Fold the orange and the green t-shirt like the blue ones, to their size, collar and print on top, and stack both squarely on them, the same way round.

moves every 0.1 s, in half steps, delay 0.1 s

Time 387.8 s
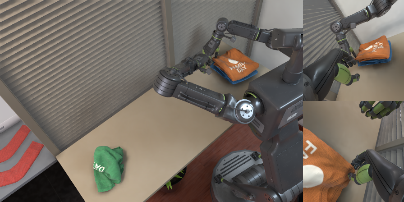C553 R562802553519597515419524446018t515530624i521563625m504563625r488563622l472566609e639762533 L545781512527594522453533418031t514476624i521431625m504430625r487430622l472428609e494704424

R499492496i500502500
R495488496t501497500i500503500m500503500r500503500l500503500
R493482496
R493478494r500502500l500502500
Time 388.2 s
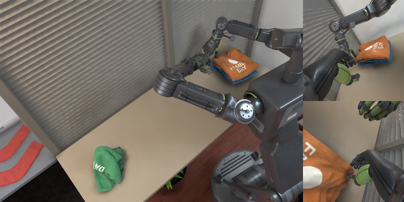C553 R561801552519597515419524446024t515527624i521567625m504567625r487567622l472569609e638761533 L545781512527594522453533418031t514476624i521431625m504430625r487430622l472428609e494704424

R497474495499502502500e495482503
R502470499497504503500t500499500i500501500m500501500
R511468499496506505500
R518466501496506507500r500501500
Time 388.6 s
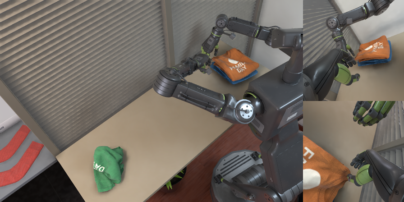C553 R560795552517598514418522447027t515526624i521568625m504568625r487569622l472571609e638758534 L545781512527594522453533418031t514476624i521431625m504430625r487430622l472428609e494704424

R525462501495506509500
R529458502495506509500
R527466501496506505500
R520474502497504503500
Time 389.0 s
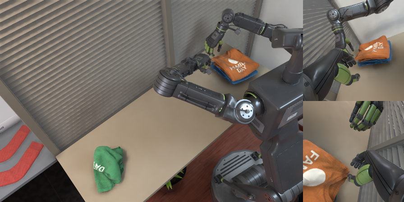C553 R565787552512599510414515451028t515526624i521568625m504568625r487569622l472571609e644757536 L545781512527594522453533418031t514476624i521431625m504430625r487430622l472428609e494704424

R513484499 L502498499
hold
hold
hold
hold
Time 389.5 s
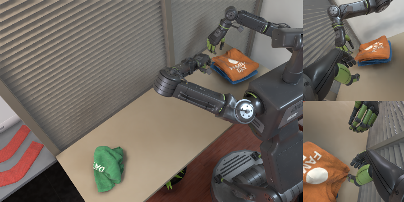C553 R567785552511599509414514451028t515526624i521568625m504568625r487569622l472571609e647757537 L545781512527594522453533418031t514476624i521431625m504430625r487430622l472428609e494704424

hold
hold
L504498499
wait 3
R510498495499502502500
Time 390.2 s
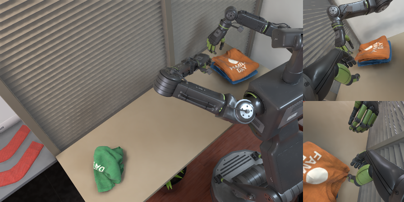C553 R567785552511599509414514451028t515526624i521568625m504568625r487569622l472571609e647757537 L546781512527594522453533418031t514476624i521431625m504430625r487430622l472428609e494704424

R520498489r500499500l500499500
R538498484499500502500t500504500i500498500m500499500
R555498476499500504500t500502500i500497500m500497500r500497500l500498500
R572498466496502505500t500505499m500499500
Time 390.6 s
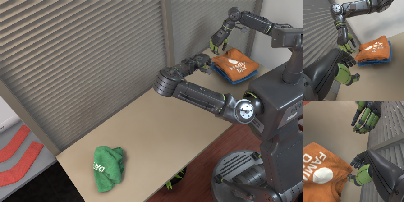C553 R570785550510599509413513452027t515526624i521568625m504568625r487569622l472570609e651759537 L546781512527594522453533418031t514476624i521431625m504430625r487430622l472428609e494704424

R584498460496502507500t500502500i500497500m500496500r500496500l500497500
R591500457496502507500t500504499i500497499m500499500
R592500456496502507500t500501501i500496500m500496500r500496500l500496500
R588500454496502507500t500502500i500498500m500499500e603504475 L501498498
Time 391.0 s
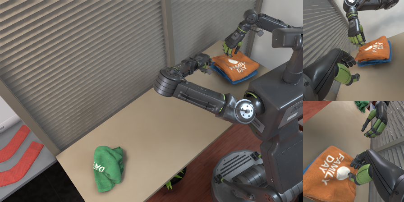C553 R589785541504600507412507453018t515531623i521563625m504565625r487564622l472567609e671763535 L546781512527594522453533418031t514476624i521431625m504430625r487430622l472428609e494704424

R582500455496502507500t501509498i500495499m500497499r500496500l501496500e600496470
R575500455496502507500t500501500i500499500m500499500r500498500
R570502453496502507500t500506498i500496499m500498499r500498500l500497500
R565506454t499499502i500499501m500497501
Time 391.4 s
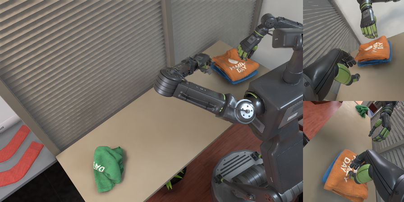C553 R606786531498600505411501454011t516535623i521560625m504562625r487561622l473562609e693763528 L546781512527594522453533418031t514476624i521431625m504430625r487430622l472428609e494704424

R561512453499500502500t500501500i500499500m501500500r500498500
R560520451t501510497i500495498m500497499
R555526451t500501500i500499500m500499500r500498500l500499500
R549532458t500503499i500498500m500498500r500499500
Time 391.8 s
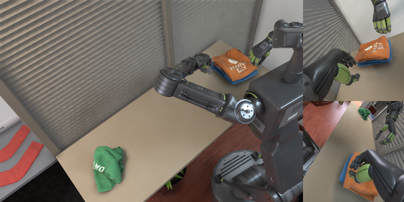C553 R618789522497600505411499454005t516539623i521557624m504560624r487559622l472561609e710758519 L546781512527594522453533418031t514476624i521431625m504430625r487430622l472428609e494704424

R541536464t499494502i500504501m500501501r500499500l500499500
R529538473t500502500i500499500m500499500
R516540482t499497502i500500501m500498501
R508542486t500502500i500498500m500499500
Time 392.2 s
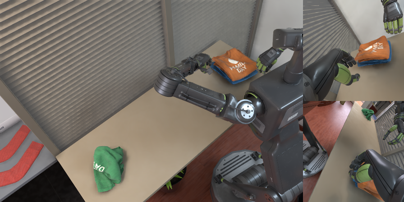C553 R627798514497600505411499454004t515539623i521557625m504559625r487557622l472560609e721751510 L546781512527594522453533418031t514476624i521431625m504430625r487430622l472428609e494704425

R507544490t500497501i500501500
R505544491i500501500m500499500
R502544492i500500501
R502538494
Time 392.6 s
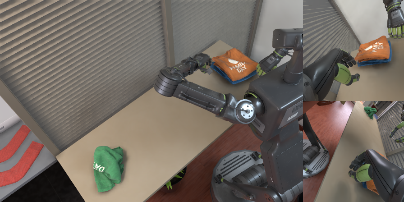C553 R628808512497600505411500454005t515537624i521557625m504558625r487557622l472560609e722751508 L546781512527594522453533418031t514476624i521431625m504430625r487430622l472428609e494704425

R499530496
R499520496
R499512498
R500504500
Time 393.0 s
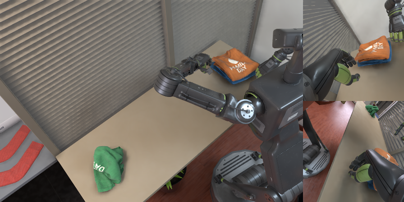C553 R628814512497600505411500454005t515537624i521557626m504557625r487557622l472560609e722754508 L546781512527594522453533418031t514476624i521431625m504430625r487430622l472428609e494704425

R499500502
R498498506
R497498510
R497498512
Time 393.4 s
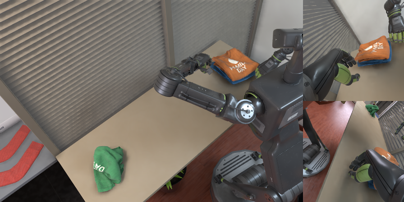C553 R628815513497600505411500454005t515537624i521557626m504557625r487557622l472560609e721755508 L546781512527594522453533418031t514476624i521431625m504430625r487430622l472428609e494704425

R496498513
R496498513
R496500513500500500500
R496500513
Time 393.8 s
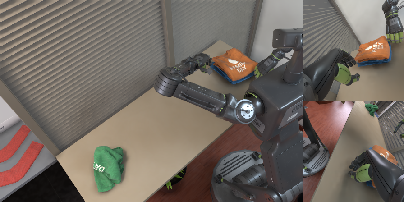C553 R627815516497600505411499454005t515537624i521556626m504557625r487557622l472560609e720756509 L546781512527594522453533418031t514476624i521431625m504430625r487430622l472428609e494704425

R496498513
R498498514
R498498514
R496498513
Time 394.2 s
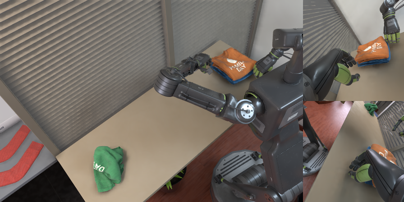C553 R627815519497600504411499454005t515537624i521556626m504557625r487557622l473560609e719758510 L546781512527594522453533418031t514476624i521431625m504430625r487430622l472428609e494704425

R497498512
R498498508
R501498504
R503498497
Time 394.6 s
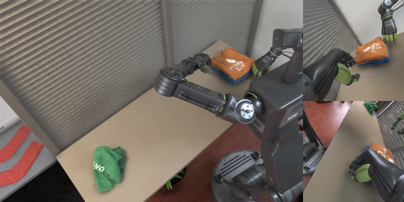C553 R626815522497600504411499454005t515537624i521556626m504557625r487557622l473560609e718759511 L546781512527594522453533418031t514476624i521431625m504430625r487430622l472428609e494704425

R507498490
R513496483
R517494478i500501500m500501500r500501500
R514490479
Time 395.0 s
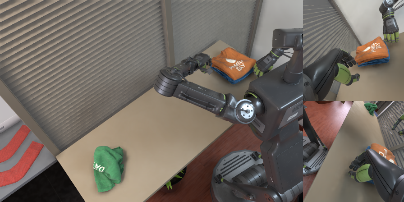C553 R628815520497600504411499454005t515537624i521557626m504557625r487557622l472560609e719757510 L546781512527594522453533418031t514476624i521431625m504430625r487430622l472428609e494704425

R511486484t500497500i500503500m500503500r500503500l500503500
R507478490m500502500
R505468491t500496500i500504500m500504500r500504500l500504500
R502458492
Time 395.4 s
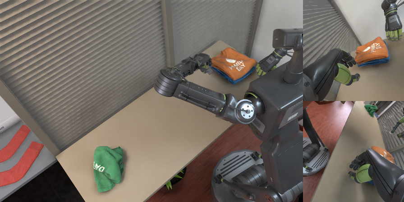C553 R630811517497600504411499454010t515534624i521559626m504560625r487560622l472562609e722752508 L546781512527594522453533418031t514476624i521431625m504430625r487430622l472428609e494704425

R500448492t500496500i500504500m500504500r500504500l500504500
R500440492
R498438493t500497500i500503500m500502500r500502500
R499450496l500501500
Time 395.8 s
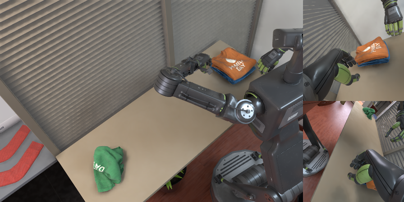C553 R630800516497600505411499454018t515530624i521564626m504564625r487565622l472567609e723748508 L546781512527594522453533418031t514476624i521431625m504430625r487430622l472428609e494704425

R499466496
R499482496
hold
hold
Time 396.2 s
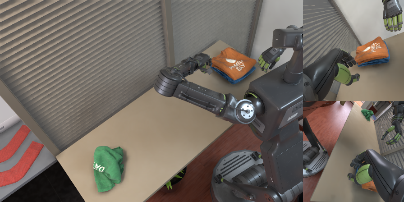C553 R630794515497600504411499454021t515529624i521565626m504565625r487565622l473567609e724746508 L546781512527594522453533418031t514476624i521431625m504430625r487430622l472428609e494704425

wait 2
R498494499500502500500
R496490501498504499500m500501500r500501500
R493484504496506499500
R490478507496510501500t500499500i500501500m500501500l500501500
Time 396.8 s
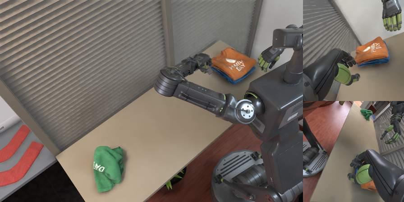C553 R629793516497600503410499456021t515529624i521565626m504565625r487565622l473567609e723746508 L546781512527594522453533418031t514476624i521431625m504430625r487430622l472428609e494704425

R484470512494514500500
R479464515492518498500t500498500i500501500m500501500r500501500l500502500
R474460518492522498500
R469458522490524499500i500501500m500502500r500502500l500502500
